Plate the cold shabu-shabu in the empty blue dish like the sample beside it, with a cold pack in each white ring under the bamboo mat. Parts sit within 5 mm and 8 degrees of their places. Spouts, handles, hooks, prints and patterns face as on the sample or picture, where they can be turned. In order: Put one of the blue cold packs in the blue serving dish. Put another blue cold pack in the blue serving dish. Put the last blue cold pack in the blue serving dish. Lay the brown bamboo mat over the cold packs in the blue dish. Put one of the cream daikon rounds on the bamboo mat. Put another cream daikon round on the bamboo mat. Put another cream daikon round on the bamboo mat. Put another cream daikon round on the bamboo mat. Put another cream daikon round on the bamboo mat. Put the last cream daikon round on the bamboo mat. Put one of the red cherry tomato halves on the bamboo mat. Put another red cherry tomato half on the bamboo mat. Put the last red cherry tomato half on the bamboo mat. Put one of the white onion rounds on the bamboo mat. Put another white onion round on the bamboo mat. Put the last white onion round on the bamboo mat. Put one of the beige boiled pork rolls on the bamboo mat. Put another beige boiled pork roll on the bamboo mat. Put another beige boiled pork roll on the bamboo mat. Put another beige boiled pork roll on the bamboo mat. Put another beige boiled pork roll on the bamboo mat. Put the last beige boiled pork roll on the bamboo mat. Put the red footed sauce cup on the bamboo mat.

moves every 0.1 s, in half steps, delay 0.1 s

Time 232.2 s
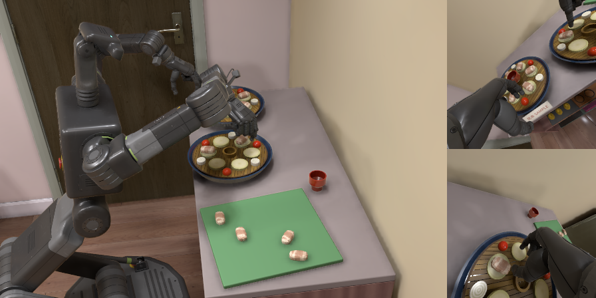C534 R514739607500600500582500443023t515520625i515574625m506544574r490541566l479539560e488671541 L459734682500600500400500495062t515492624i524415626m506414626r490460566l478461560e368702718

R527494388e499490394
R526498390499496502500
R527498388499494502500
R527498388500494500500
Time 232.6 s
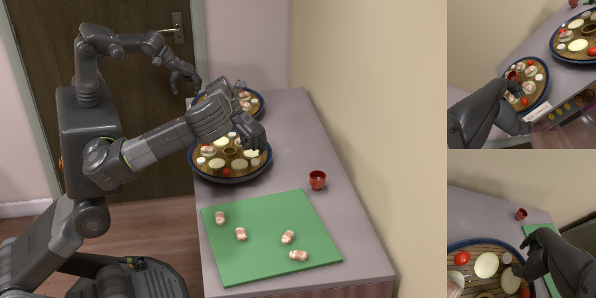C534 R519738587500600500584500446023t515520625i515574625m506544574r490541566l479539560e488670524 L459734682500600500400500495062t515492624i524415626m506414626r490460566l478461560e368702718

R526498385498496499500
R527498388498496499500e470516398
R527498388500496500500e463520399
R525500387500494500500e456524400
